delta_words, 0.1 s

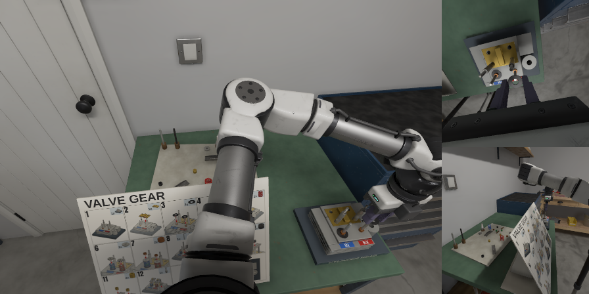R 396 511 261, 1 100 0, 99 -1 14, 29. Base. Camera 658, 0 70 71, 100 0 0

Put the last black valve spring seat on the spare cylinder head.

R down 8 tipleft 1 close 3 B500500500
